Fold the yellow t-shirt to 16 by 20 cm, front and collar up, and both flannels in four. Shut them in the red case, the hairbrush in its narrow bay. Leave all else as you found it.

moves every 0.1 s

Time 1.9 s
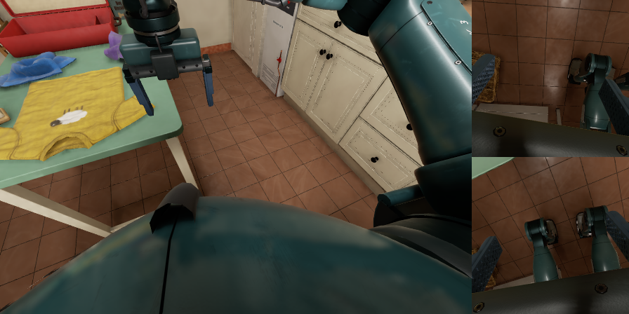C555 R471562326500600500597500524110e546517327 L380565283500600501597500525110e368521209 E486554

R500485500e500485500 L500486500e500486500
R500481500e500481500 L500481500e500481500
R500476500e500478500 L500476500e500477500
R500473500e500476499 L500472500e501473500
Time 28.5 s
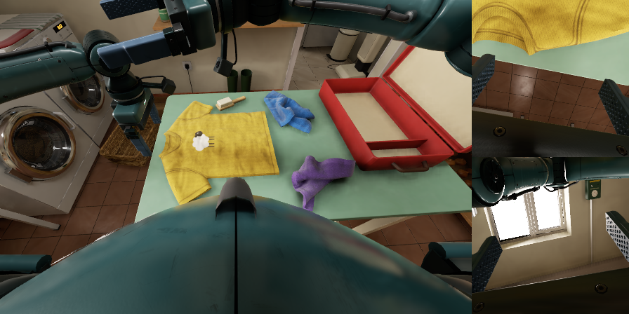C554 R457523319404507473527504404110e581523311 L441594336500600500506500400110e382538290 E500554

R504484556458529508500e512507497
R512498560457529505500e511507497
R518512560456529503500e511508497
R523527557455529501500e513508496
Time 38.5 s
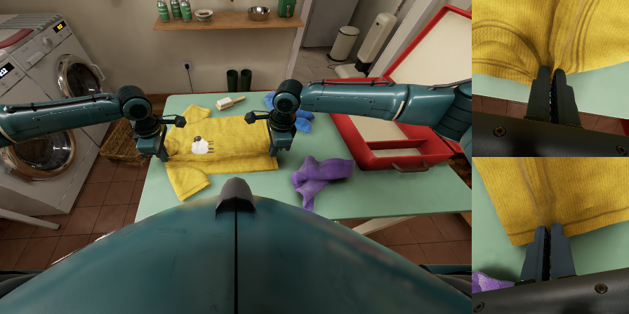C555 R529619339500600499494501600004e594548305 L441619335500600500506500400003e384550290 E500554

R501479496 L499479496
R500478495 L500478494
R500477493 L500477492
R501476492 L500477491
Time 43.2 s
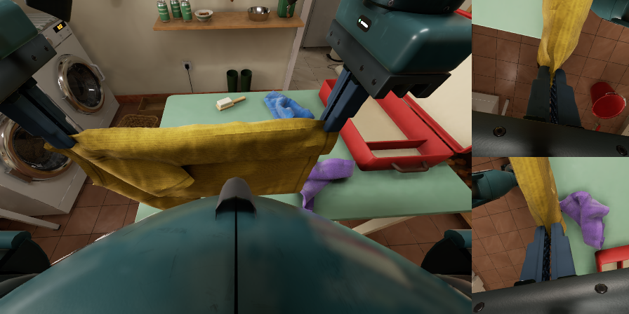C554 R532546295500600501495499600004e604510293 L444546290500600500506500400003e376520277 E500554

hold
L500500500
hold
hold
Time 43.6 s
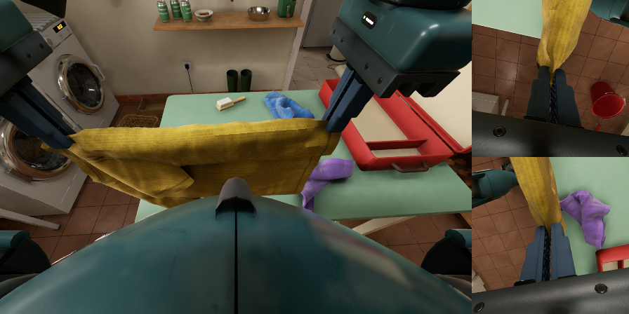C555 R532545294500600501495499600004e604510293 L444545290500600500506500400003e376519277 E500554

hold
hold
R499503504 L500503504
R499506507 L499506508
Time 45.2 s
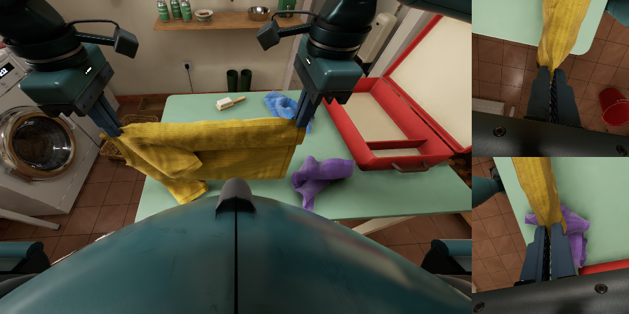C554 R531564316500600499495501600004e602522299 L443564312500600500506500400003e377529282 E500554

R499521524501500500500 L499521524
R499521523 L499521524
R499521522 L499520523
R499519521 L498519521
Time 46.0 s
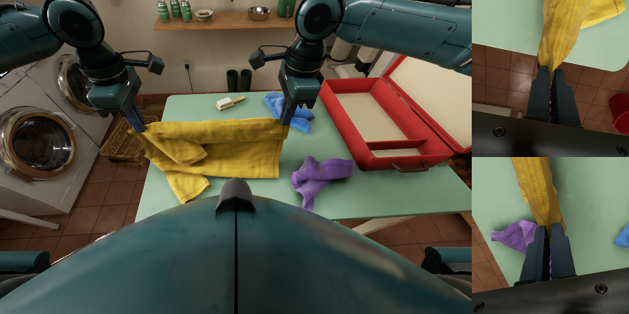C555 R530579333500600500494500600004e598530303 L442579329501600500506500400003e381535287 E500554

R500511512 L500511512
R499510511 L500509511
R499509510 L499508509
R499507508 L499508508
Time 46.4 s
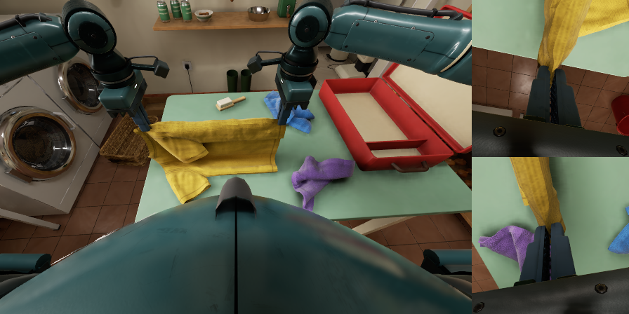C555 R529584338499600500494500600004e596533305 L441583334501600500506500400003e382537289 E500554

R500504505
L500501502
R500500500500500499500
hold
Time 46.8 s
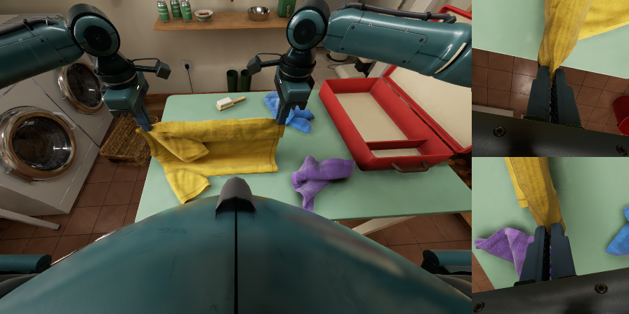C554 R529585340500600500494500600004e596533305 L441585336501600500506500400003e383538290 E500554

hold
hold
hold
hold
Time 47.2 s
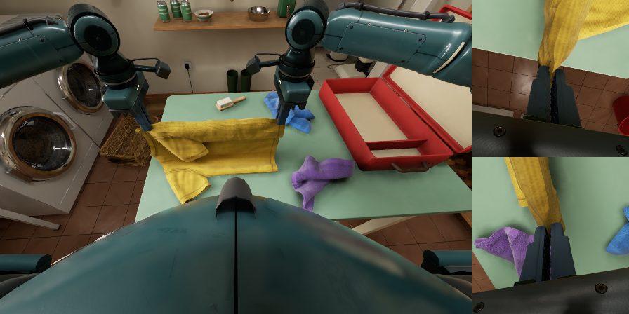C554 R529585340500600500494500600004e596533305 L441585336501600500506500400003e383538290 E500554

hold
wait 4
R500503503 L500503503
R500506506 L500506506
R500508508 L500508508
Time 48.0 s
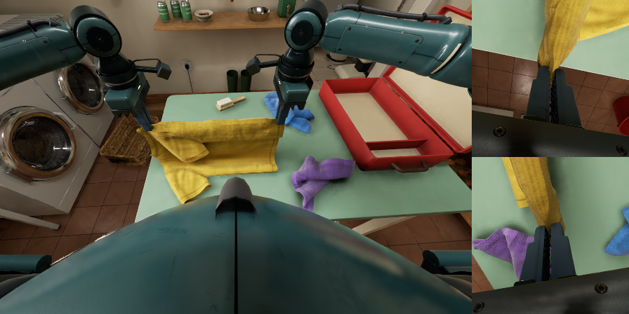C554 R529586341500600500494500600004e595534306 L441586337501600500506500400003e383538290 E500554

R500509509 L499509509
R500510510 L499510510
R500511512 L500511512
R500512514 L500513514501501501500e505500506
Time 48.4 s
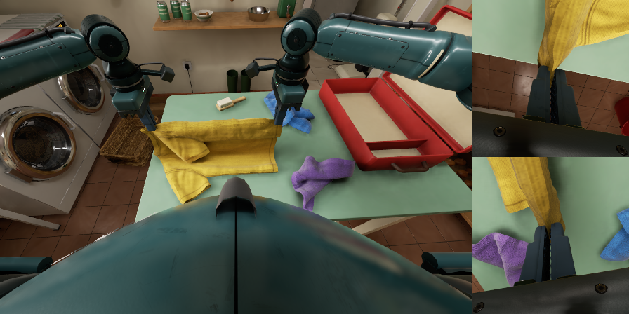C554 R529590345500600500495500600004e593536307 L441590341501600500506500400003e385540292 E500554

R499514515e494503503 L499514515
R499516516 L499515517
R499516518 L498517518
R500519520 L499519520
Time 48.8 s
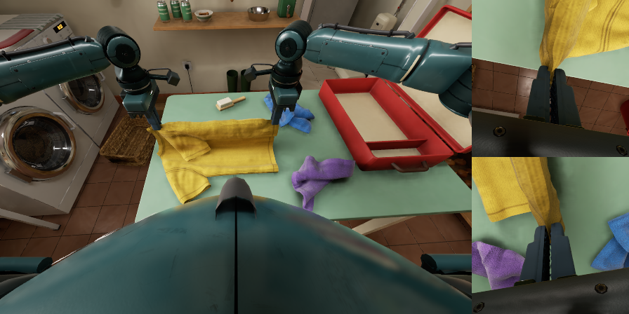C554 R529597352500600499494501600004e589538309 L441597349500600500505500400003e388541296 E500554

R500519521 L499519521
R499520521501500500500 L499520521
R499520521 L498520522
R499520522 L498520522
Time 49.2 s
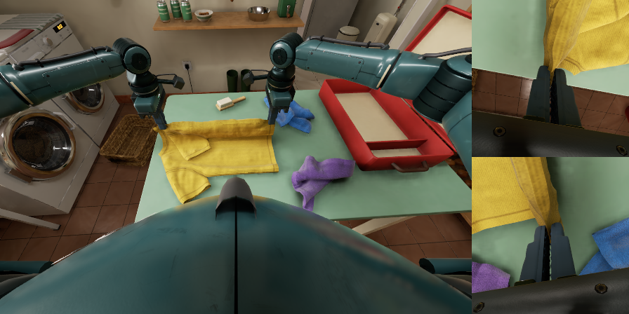C554 R528604360500600500494500600004e584543311 L440604356500600500505500400003e393544300 E500554

R499520521 L498519522
R499519520 L499518521
R499518519 L499516520
R499516517 L499515518
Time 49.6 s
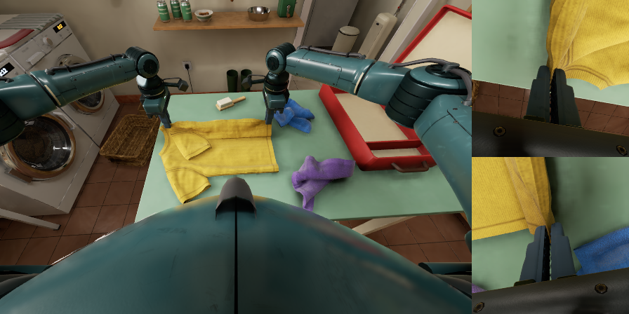C554 R528613370500600500494500600004e576547313 L440613367500600500506500400003e400548304 E500554

R499514516 L498514516
R500513514 L499512514
R500512513 L499511513
R500510511 L499510512
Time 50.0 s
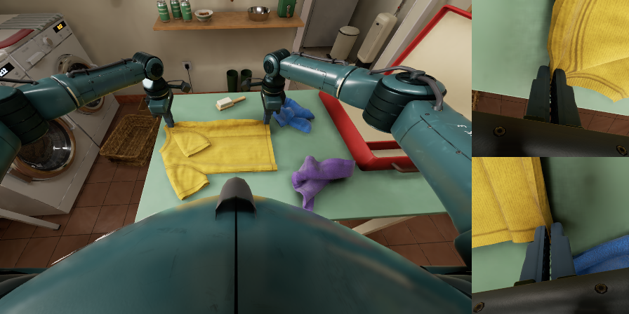C554 R527619376500600500494500600004e568551314 L439619373500600500506500400003e406551307 E500554

R499508510 L499509510
R500508509 L499507509
R500507507 L499506508
R500504504 L500504505500501501500
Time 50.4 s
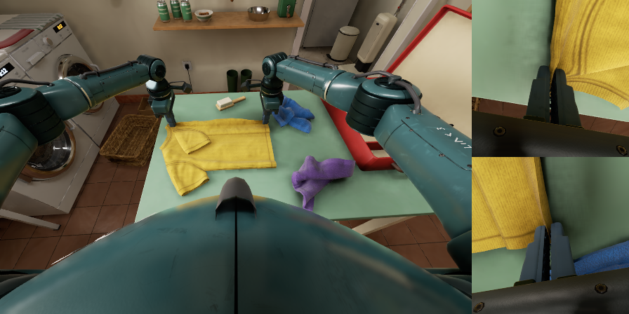C554 R527622380499600500494500600004e562553315 L439622376500600500506500400003e410553309 E500554

hold
hold
hold
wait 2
R500500501500500500510 L500500501500500500510
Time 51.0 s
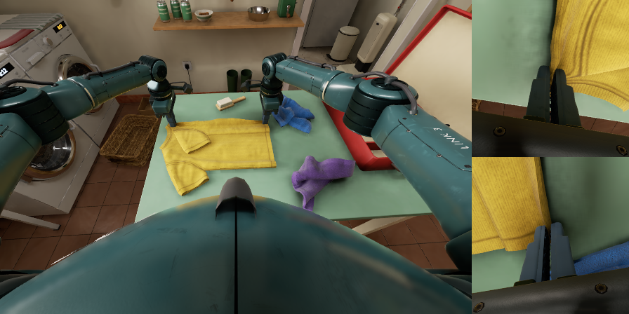C554 R527623380500600500494500600004e561553315 L439622377500600500505500400004e411553309 E500554

R500500502500500500512 L500500502500499500513
R499500502 L500500503
R499500503500500499507 L500499503500500499508
L500499503
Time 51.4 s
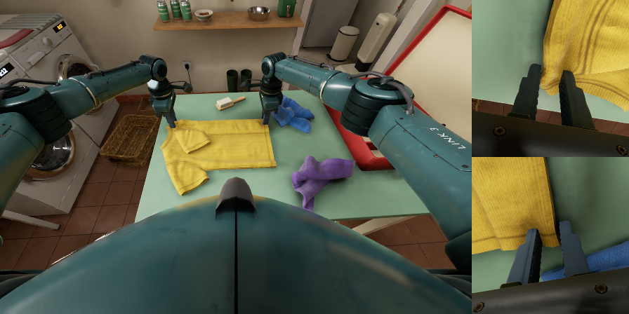C554 R527623381500600500495500600022e559553315 L439622378500600500506500400022e412553310 E500554

R500500502 L499499503
hold
hold
hold
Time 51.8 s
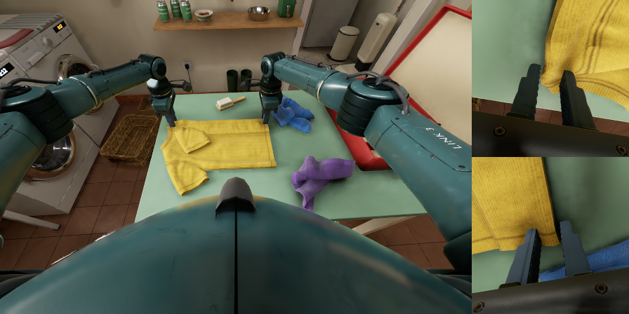C554 R527623382500600500494500600022e558553315 L439622379501600500505500400022e413553310 E500554

R500492500500500500503 L500493499501499500503
R500483499500500500505 L500484499501499501505
R500476498 L500478498
R499476497499500501503e509486502 L501477497500500500503
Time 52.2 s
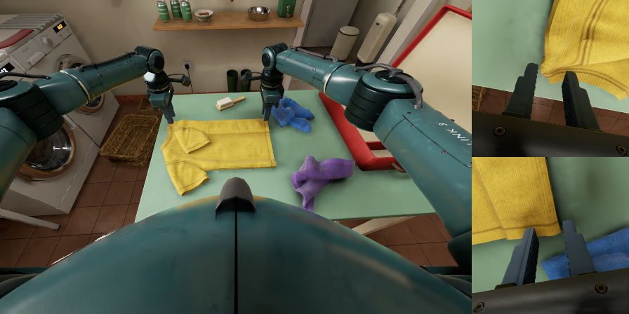C554 R527615381500600500494500600030e561550315 L439615378500600501506501400030e411551309 E500554

R500479496e510485501 L501480496
R500483495 L501483494
R501486492 L502487490
R500488489 L502489486
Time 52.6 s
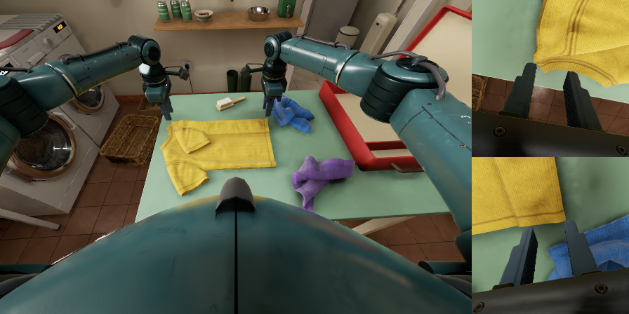C555 R527609378500600499494501600030e565546315 L440609375500600501506501400030e407548308 E500554

R501489484 L502490480e482492491
R501490480500500500503 L504490474499500500503
R502491475 L506492467
R503492471 L506493462
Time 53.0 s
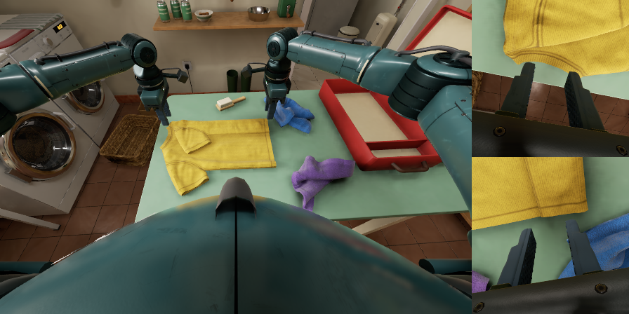C555 R528604369500600500495500600033e576543314 L441605363499600501506501400033e398545304 E500554

R503493467 L506493456
R503494464e527493491 L508494452
R503495463 L509496450
R503496463500499500503 L508497451e482496483
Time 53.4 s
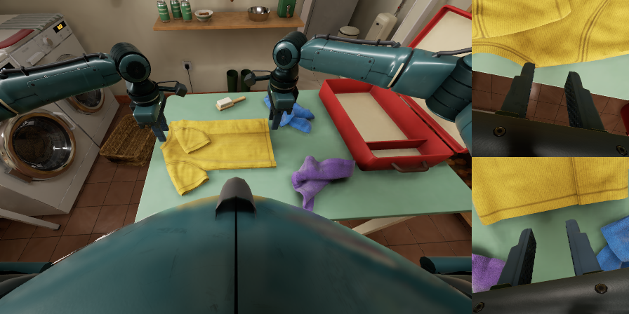C554 R529602354500600500495500600034e588540310 L444602343499600501506501400033e388544296 E500554

R503498464 L507498453499500499503
R503499467499500500500 L507498456
R503499471 L506499460
R502499474 L506500465
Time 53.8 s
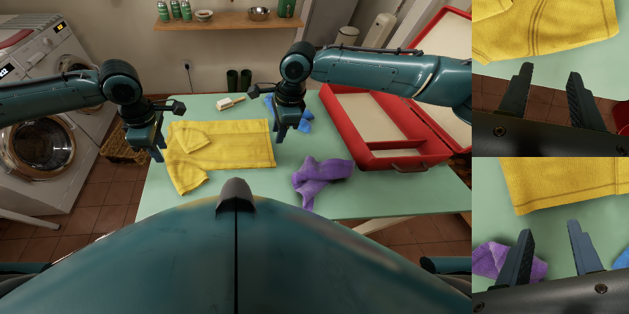C554 R531602340500600500494500600036e596540305 L447602325500600501506501400036e382544289 E500554

R502500476 L505500468
R502500479 L504500473
R501500488 L502500484
L501500495
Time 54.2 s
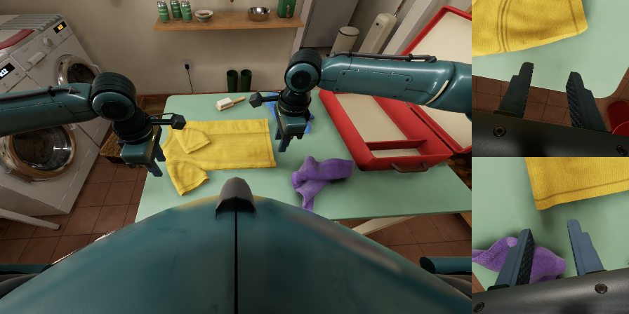C554 R531601333500600500494500600036e599540303 L448602316500600501506501400036e380544286 E500554

hold
R500500500
L501500500
R499503499 L505503498
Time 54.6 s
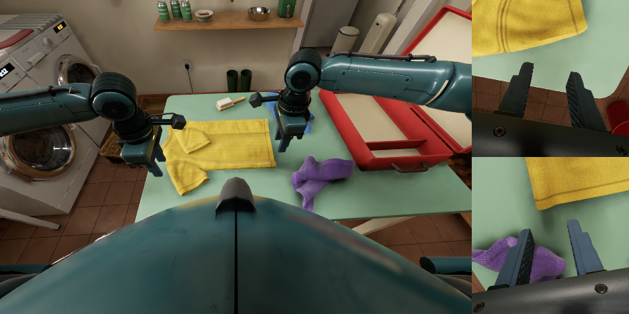C554 R531602333500600500494500600036e599541303 L449602316500600501506501400036e380544286 E500554

R498507499500500500497 L509507496500500500497
R497511499 L512511495
R497514499500500501497 L514514494e508504510
R497518498e498506501 L516517493
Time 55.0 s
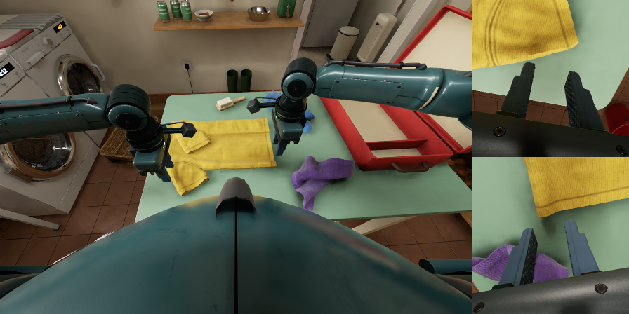C554 R530606333500600499494501600030e599542303 L454606314499600501506501400033e383546290 E500554

R498522498 L516520494499501499497
R498523499 L513523495
R498524499 L509524497
R498523500 L506522498
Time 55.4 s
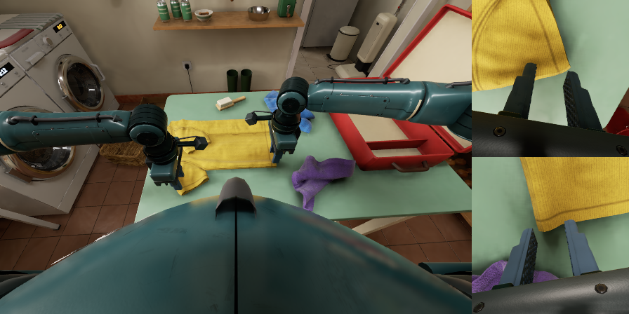C554 R529616332500600499494501600030e597546304 L459616312500600499506499400030e387550293 E500554

R499521500501500500497 L504519499
R500517500 L502516500
R500513500500500500500 L501512500
R500507500 L501507499
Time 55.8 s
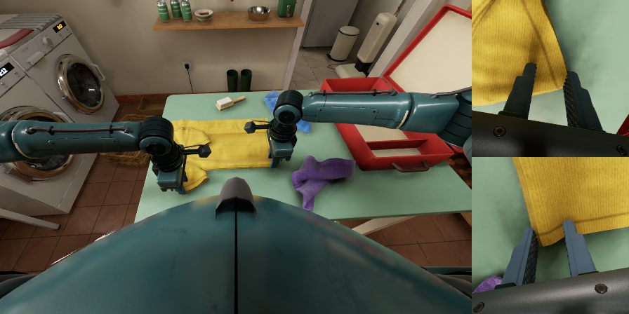C554 R529623332500600500494500600027e596550304 L460622312500600500506500400030e388554294 E500554

R500502500
L500500500
hold
R500500500
hold
R500501500
R500502500 L500502500
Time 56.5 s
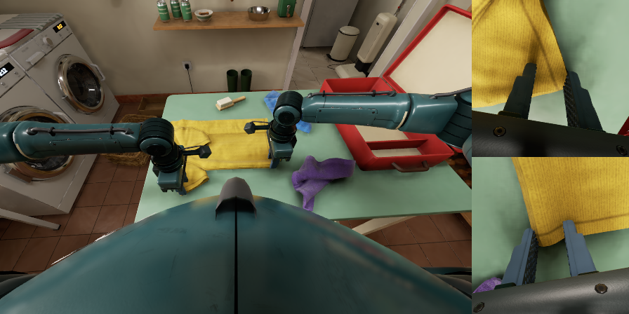C554 R529623332499600500494500600027e596550304 L460622312500600500506500400030e388554294 E500554

R500503500
R500503500 L500503500
R500503500 L500503500
R500503500
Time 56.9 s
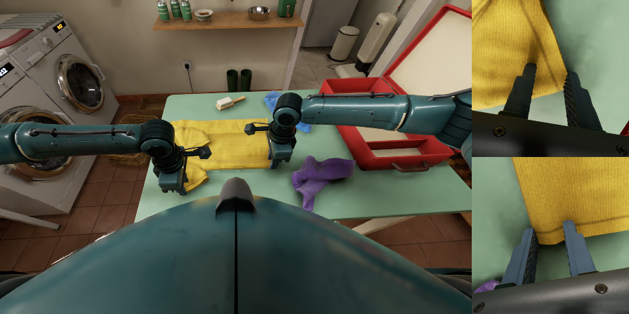C554 R529624332500600500494500600027e596551304 L460624312500600500506500400030e389555294 E500554

R500503500 L500502500
R500503500 L500503500
R500503500 L500503500
R500504500 L500502500
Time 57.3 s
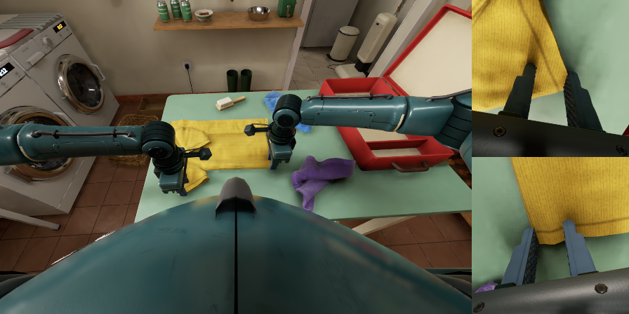C554 R529625332499600500494500600027e596551304 L460624312500600500506500400030e389555294 E500554

L500502500
hold
hold
R500503500499500500496 L500502500500500500494
hold
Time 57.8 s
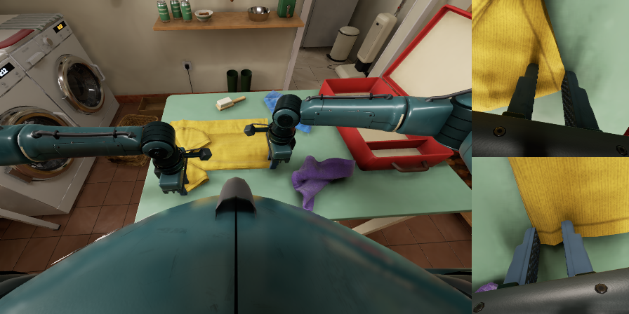C554 R529625333500600500494500600023e596551304 L460625312500600500506500400024e389556294 E500554

R500503500500500500495 L500502501500500500495
R500503501 L499502502
R500503501499500500497 L499502502499500500496
R500502501 L500502502
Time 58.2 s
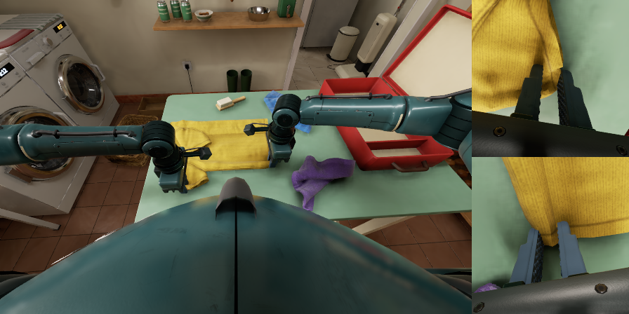C554 R529625333500600500494500600016e596552304 L460625313500600500505499400017e389555294 E500554

R500503501499500500496 L500502502500500500497
R500503502 L500502503
R500502502500500500497 L499502502500500500496
R500503502 L499502502
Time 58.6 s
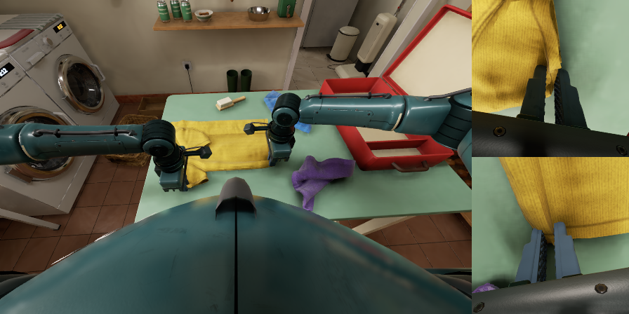C554 R529625334500600500494500600010e595552304 L460625313501600500505500400011e389555294 E500554

R500503501500500500497 L499502502500500500497
R500503502 L500502503
R501503502499500500497 L500502503500499501497
hold
